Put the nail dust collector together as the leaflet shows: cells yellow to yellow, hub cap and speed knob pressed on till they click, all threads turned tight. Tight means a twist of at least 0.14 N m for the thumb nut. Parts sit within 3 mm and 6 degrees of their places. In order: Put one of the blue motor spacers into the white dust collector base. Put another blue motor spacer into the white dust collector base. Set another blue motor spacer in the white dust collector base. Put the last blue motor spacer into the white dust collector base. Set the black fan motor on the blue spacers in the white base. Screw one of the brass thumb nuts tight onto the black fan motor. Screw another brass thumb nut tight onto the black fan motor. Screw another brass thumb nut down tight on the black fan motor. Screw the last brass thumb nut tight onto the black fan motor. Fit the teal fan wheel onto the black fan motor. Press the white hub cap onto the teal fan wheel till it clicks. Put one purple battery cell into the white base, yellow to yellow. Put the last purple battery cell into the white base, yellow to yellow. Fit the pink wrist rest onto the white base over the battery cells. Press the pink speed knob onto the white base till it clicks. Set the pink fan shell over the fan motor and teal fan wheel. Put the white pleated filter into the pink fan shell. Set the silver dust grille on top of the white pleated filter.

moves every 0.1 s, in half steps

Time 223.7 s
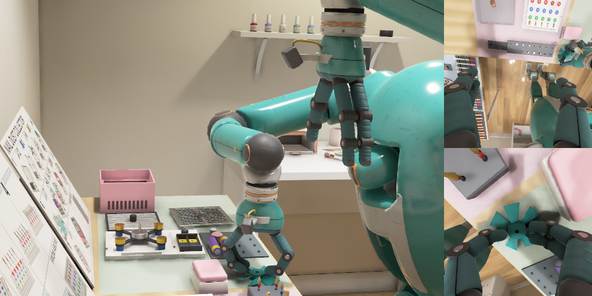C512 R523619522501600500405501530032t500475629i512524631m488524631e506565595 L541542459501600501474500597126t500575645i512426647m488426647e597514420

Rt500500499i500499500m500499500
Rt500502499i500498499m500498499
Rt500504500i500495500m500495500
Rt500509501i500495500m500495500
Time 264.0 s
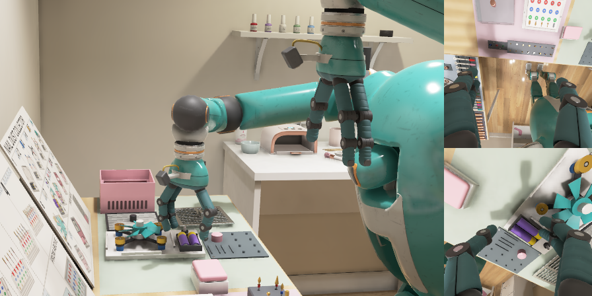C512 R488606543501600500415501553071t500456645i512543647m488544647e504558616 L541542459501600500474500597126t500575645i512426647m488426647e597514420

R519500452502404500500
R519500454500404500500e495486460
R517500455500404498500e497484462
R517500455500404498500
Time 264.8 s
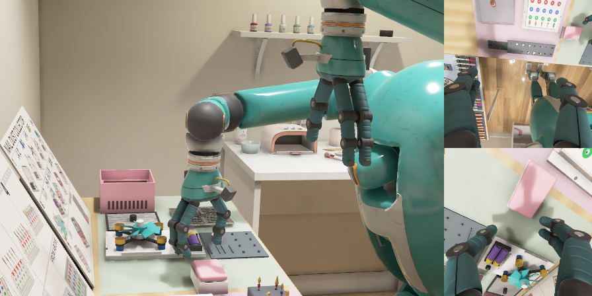C512 R496606524500600501436501423071t500456645i512543647m488544647e503554598 L541542459501600500474500597126t500575645i512426647m488426647e597513420

R519500454500406500500
R519498454500408500500
R515498461502416500500e507484461
R512500467502430500500e506486467
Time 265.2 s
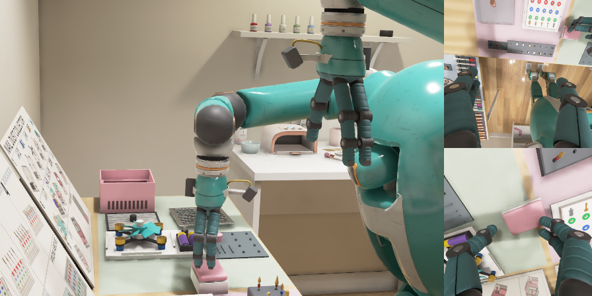C512 R500606514500600501498501400071t500456645i512543647m488544647e505552589 L541542459501600500474500597126t500575645i512426647m488426647e597513420

R508504477500450500500e504494480
R507508487500470498500
R502502494500486500500
R500502498
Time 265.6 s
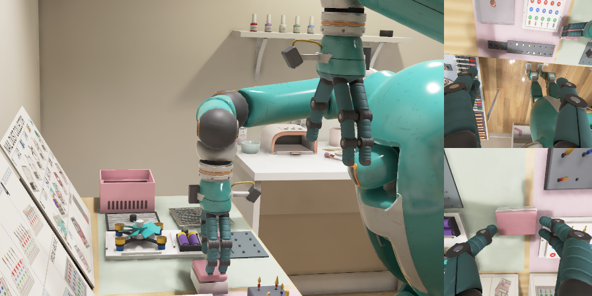C512 R501607511500600501524501403071t500456645i512543647m488544647e505551585 L541542459501600501474500597126t500575645i512426647m488426647e597513420

hold
hold
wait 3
R500504500t500492500i500508500m500507500
R498506502498502500500t500489500i500511500m500511500
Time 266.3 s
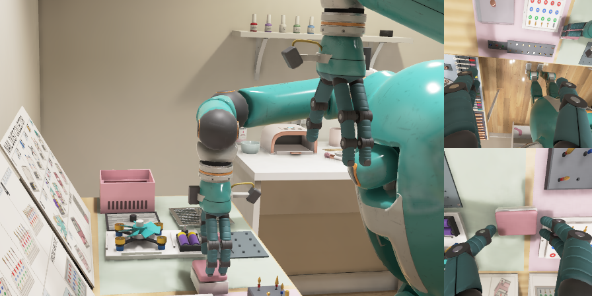C512 R501607511499600501524501403078t500452646i512547647m488547647e505551585 L541542459501600501474500597126t500575645i512426647m488426647e597513420

R498506502
R498504500
R500508500
R500514500
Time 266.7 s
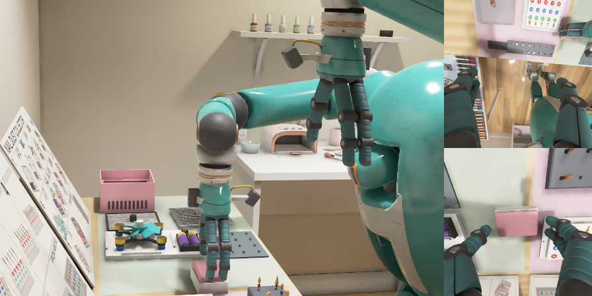C512 R501609511499600500524500403092t500445646i512554647m488554647e505552586 L541542459501600501474500597126t500575645i512426647m488426647e597513420

R500518500500500498500
R500518500
R500518500
R500514500
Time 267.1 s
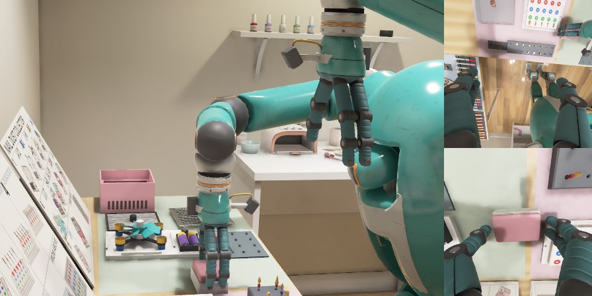C512 R501613511500600500523500403092t500445646i512554647m488554647e506555586 L541542459501600501474500597126t500575645i512426647m488426647e597513420

R500510500
R500506500
hold
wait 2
Rt500506500i500492500m500492500
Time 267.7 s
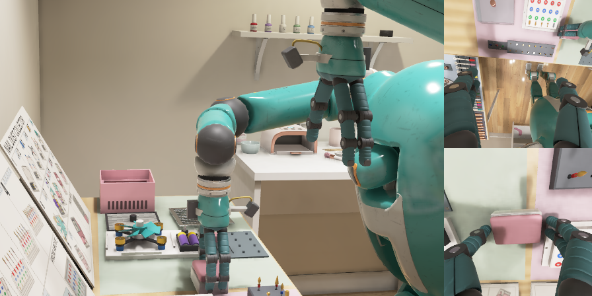C512 R501614511500600500524500403092t500445646i512554647m488554647e506555586 L541542459501600501474500597126t500575645i512426647m488426647e597513420

Ri500489500m500489500
Ri500495500
Rt500507500i500495500
Rt500499500i500499500m500499500
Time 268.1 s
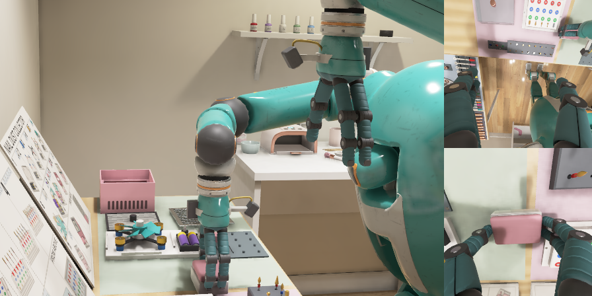C512 R501614511500600500524500403079t500450646i512546647m488546647e506555586 L541542459501600501474500597126t500575645i512426647m488426647e597513420

Rt500503500i500495500m500496500
Rt500508500i500492500m500492500
Rt500510500
R500498502t500513499i500490499m500490499
R500492504m500490499
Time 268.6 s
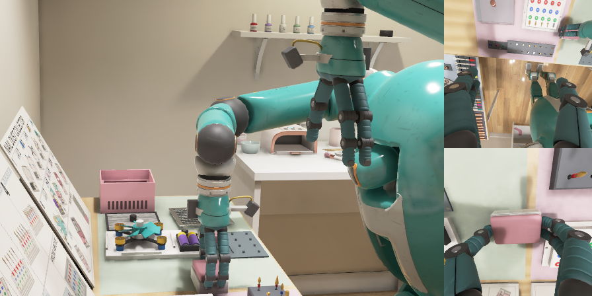C512 R501613511500600500524500403076t500451645i512544647m488544647e506555586 L541542459501600501474500597126t500575645i512426647m488426647e597513420

R495482516i500490499
R489468535498502500500t500512500
R481462562
R474460586500504500500
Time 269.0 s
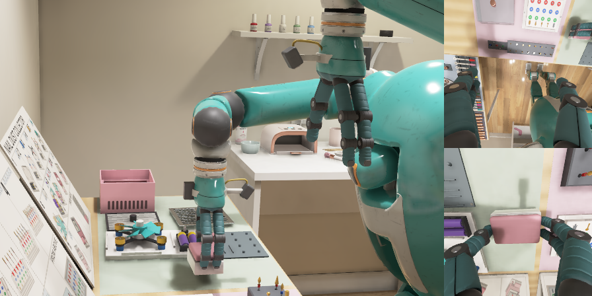C512 R498607521500600499522499403075t500451645i512543646m488543647e504553594 L541542459501600501474500597126t500575645i512426647m488426647e597513420

R470466605
R466476613502504498500e494482607
R468490609502504498500e501486600
R473504592e508494586
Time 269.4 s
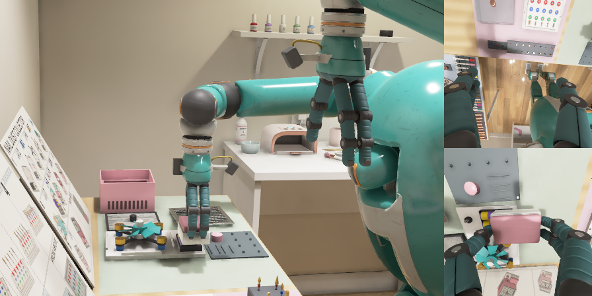C512 R492602542500600499520499402075t500451645i512543646m488543647e502550616 L541542459501600501474500597126t500575645i512426647m488426647e597514420

R479510570500502500500t500511500i500492500m500492500
R485512545
R492510525502502500500
Rt500512500m500491500
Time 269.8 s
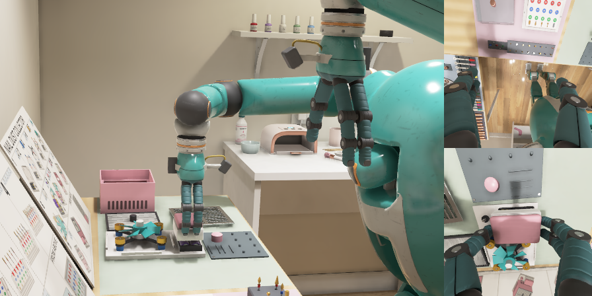C512 R488605553500600499518499402075t500451645i512543647m488544647e504550627 L541542459501600501474500597126t500575645i512426647m488426647e597513420

hold
Ri500490499m500490499
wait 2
Rt500513499m500491499
hold
Rt500512500i500492500
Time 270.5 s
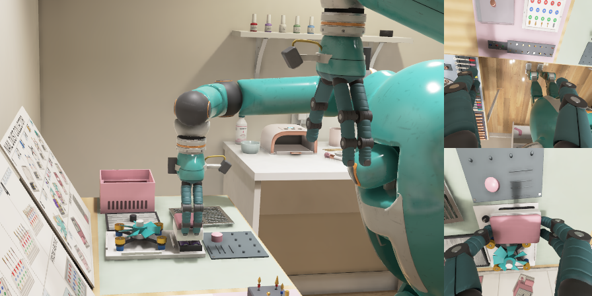C512 R488605553500600500518500402075t500451645i512543646m488543647e504550626 L541542459501600501474500597126t500575645i512426647m488426647e597513420

hold
hold
R502500500
R504500498504500502500
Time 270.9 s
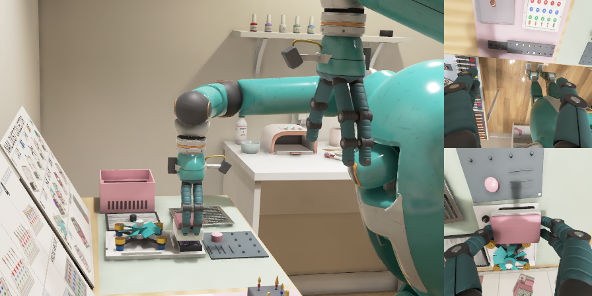C512 R488605553500600500518500402075t500451646i512543647m488543647e504550626 L541542459501600501474500597126t500575645i512426647m488426647e597513420

R506502498
R504506498
R500510500
R500512502
